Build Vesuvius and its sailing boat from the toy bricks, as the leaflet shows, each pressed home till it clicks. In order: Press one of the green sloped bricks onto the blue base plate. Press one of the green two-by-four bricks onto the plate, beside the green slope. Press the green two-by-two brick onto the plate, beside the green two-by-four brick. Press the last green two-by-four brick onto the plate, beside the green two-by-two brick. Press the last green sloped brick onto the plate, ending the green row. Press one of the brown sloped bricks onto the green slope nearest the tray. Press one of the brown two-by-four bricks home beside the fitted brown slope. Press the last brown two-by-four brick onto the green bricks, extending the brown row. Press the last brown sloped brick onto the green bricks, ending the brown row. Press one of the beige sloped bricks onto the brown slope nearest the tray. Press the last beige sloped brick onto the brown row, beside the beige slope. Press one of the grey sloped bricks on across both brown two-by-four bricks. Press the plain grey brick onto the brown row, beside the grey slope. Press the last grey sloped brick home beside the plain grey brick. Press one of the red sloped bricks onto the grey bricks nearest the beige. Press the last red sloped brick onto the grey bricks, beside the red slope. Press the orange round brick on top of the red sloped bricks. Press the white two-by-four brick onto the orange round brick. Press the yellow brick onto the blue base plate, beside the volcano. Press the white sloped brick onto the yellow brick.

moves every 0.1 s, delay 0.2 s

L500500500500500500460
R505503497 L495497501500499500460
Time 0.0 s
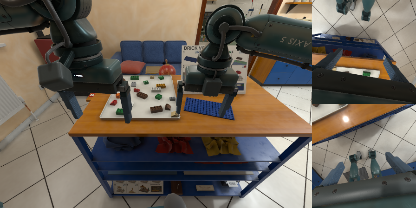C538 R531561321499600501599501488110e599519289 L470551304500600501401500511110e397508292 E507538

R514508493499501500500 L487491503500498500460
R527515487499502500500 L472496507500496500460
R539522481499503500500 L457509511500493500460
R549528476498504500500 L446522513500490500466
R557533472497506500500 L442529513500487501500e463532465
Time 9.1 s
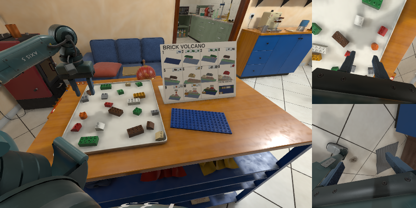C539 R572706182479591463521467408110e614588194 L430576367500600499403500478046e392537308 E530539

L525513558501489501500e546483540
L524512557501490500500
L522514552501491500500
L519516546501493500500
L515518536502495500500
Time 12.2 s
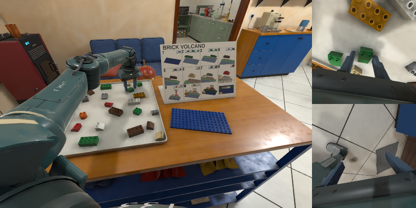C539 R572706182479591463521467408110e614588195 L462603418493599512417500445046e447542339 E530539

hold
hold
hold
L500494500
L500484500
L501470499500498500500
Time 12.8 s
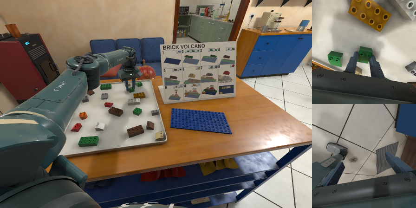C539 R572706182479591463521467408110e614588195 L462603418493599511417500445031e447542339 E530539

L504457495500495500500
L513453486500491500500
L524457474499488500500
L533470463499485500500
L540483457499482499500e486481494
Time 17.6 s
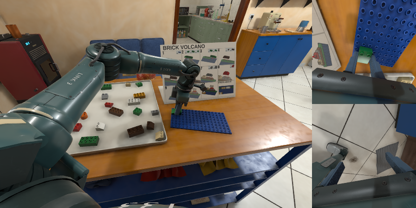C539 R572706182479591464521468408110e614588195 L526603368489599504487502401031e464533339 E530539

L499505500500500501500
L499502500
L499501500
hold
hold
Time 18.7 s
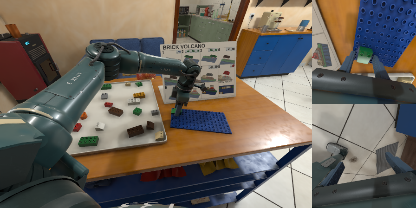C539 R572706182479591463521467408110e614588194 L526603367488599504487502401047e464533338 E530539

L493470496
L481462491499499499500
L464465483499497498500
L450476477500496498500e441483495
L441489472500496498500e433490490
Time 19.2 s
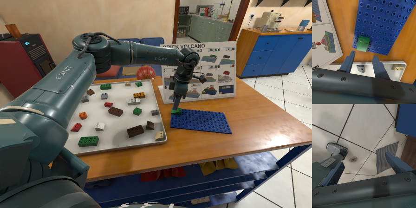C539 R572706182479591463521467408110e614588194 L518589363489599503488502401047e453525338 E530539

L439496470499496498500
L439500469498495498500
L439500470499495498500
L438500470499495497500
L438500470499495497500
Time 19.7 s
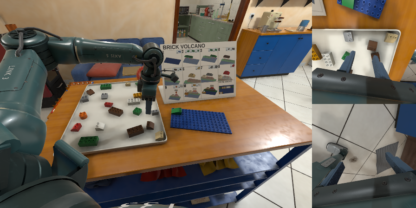C539 R572706182479591463521467408110e614588194 L487585348494600503496502400047e418525329 E530539

L439501470498495498500
L439500470499495498500
L440501471499495498500
L444503472499496499500
L452508477499497500500e476536444
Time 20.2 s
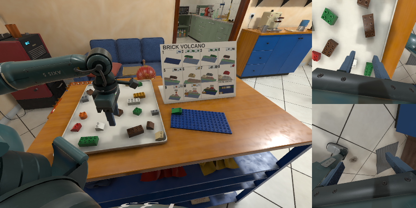C539 R572706182479591463521467408110e614588194 L458585334499600502504502400047e392537309 E530539

L462513482499498500500e485530452
L474515488e490515464
L485515493e493503477
L494511497e497498490
L498506499
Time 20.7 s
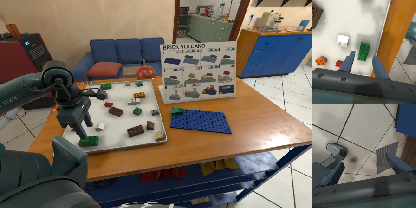C539 R572706182479591463521467408110e614588195 L438592324500600500508500400047e379553280 E530539

hold
hold
L498507501500499500500
L497514502
L497518501500499500500
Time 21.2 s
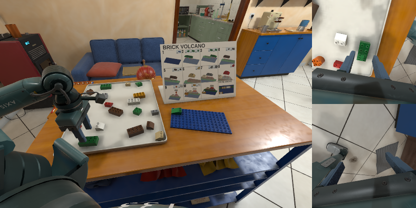C539 R572706182479591463521467408110e614588194 L437594324500600500509500400047e379552278 E530539

L498518500
L499515500
L500510501
L500505500
hold
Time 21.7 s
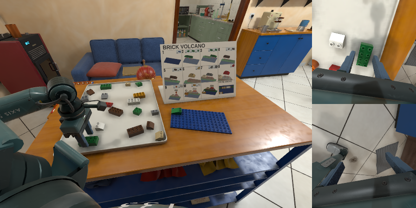C539 R572706182479591463521467408110e614588194 L436602324500600500510500400047e378552277 E530539

hold
L500500500
L500500500500500500460
L500500500500500500460
L500500500500500500460
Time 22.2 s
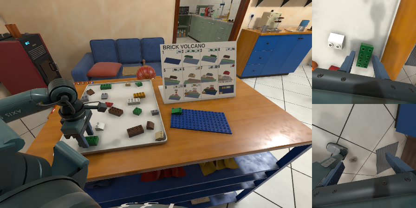C539 R572706182479591463521467408110e614588194 L436603324500600500510500400041e378552276 E530539

hold
L500498500
L500489500e501504501
L502479502
L512471511
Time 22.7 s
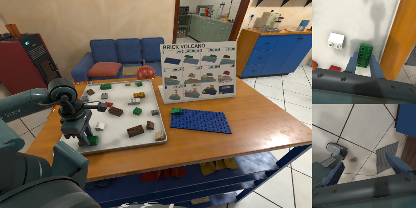C539 R572706182479591463521467408110e614588194 L436602324500600500510500400031e378552276 E530539

L523470522499502500500
L536478533499504500500
L543489540500505500500
L544497540500504500500
L540500537501504499500
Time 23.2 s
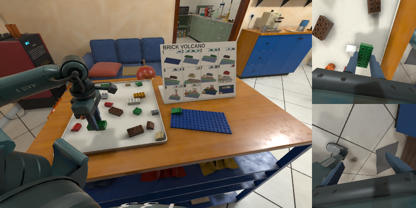C539 R572706182479591463521467408110e614588194 L450589337500600500505500400031e386543299 E530539

L533501530501503499500
L527501524e525484526
L520500518501501500500
L513500513
L506501506
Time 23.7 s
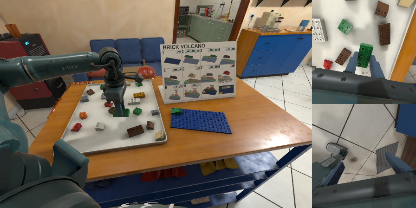C539 R572706182479591463521467408110e614588194 L466588352500600500500500400031e400533317 E530539

hold
hold
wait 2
B499500499
B497502491
B493506477
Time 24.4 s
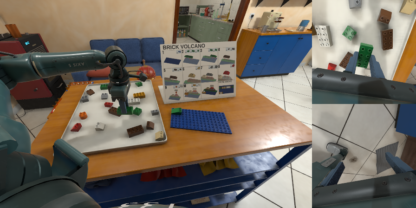C539 R572706182479591463521467408110e614588194 L468589353500600501500501400031e401533318 E530539

B488510460
B484514445
B482516435
B481518430
B480518430
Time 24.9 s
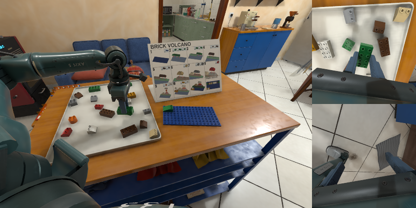C539 R572706182479591463521467408110e614588195 L468589353500600500500500400031e401533318 E530539

B481517435
B484514444
B488510457
B493506474
hold
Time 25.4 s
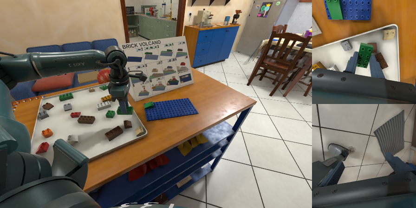C539 R572706182479591463521467408110e615588197 L468589353500600501500501400031e401533317 E530539

hold
hold
hold
hold
L505495505500499500500
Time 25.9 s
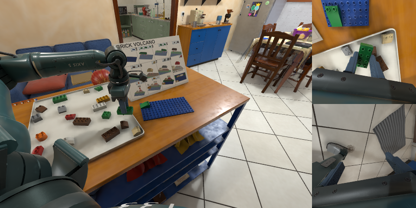C539 R572706182479591463521467408110e614588194 L468589353500600501500501400031e401533318 E530539

L513490511500498500500
L524492521500495500500
L533498530501493500500
L540503536501490499500
L542507538501489499500
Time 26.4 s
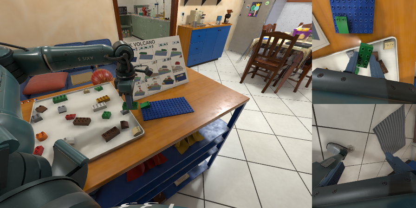C539 R572706182479591463521467408110e614588195 L477586361500600500507500400031e411529325 E530539

L539510535501490499500e547495521
L535511531502491500500
L528511525502493500500
L521513519501496499500
L513513513501498499500
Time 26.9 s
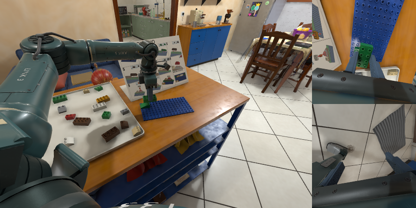C539 R572706182479591463521467408110e614588194 L496590378500600501523501403031e434528336 E530539

L507511507
L502507502
hold
hold
L500500500
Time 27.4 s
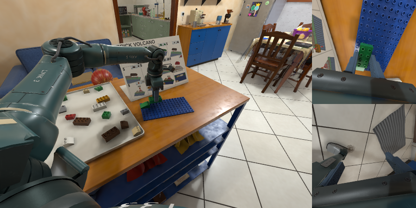C539 R572706182479591463521467408110e614588194 L500595382501600502525502403031e439530337 E530539

hold
L502501501
L504502502499499500500
L503506501
L501510500
L499510500
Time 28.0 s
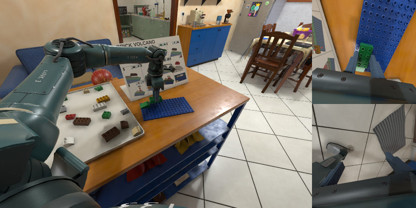C539 R572706182479591463521467408110e614588194 L501596382501600501526501403031e440531338 E530539

L499509500
L499507499
L498506499
L499503500
L499503500
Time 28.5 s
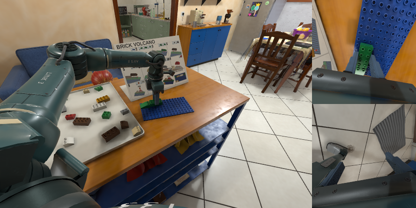C539 R572706182479591463521467408110e614588195 L500600382501600501526501403031e440533338 E530539

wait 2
L500507500
L500511500
L500515500
L499519500
L499520500
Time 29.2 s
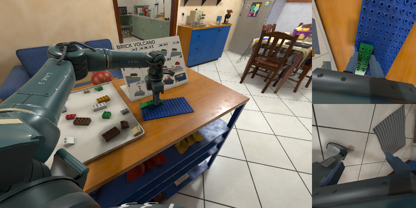C539 R572706182479591463521468408110e614588195 L500601383501600502526501403031e440533338 E530539

L499519500
L499515500
L499511500
L499507500
L499505500
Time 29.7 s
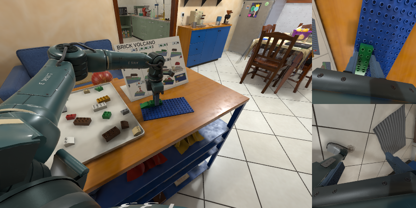C539 R572706182479591464521468408110e614588195 L501601383502600502526502403031e440533338 E530539

hold
hold
L499502500
L499500500
L499499500
L500498500
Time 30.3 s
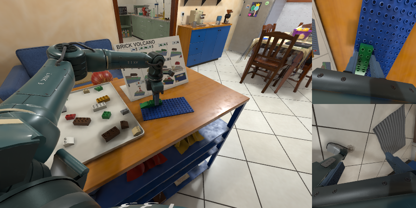C539 R572706182479591463521467408110e614588195 L500601382502600502526501403031e440533338 E530539

hold
hold
hold
L500500499
hold
L500501500
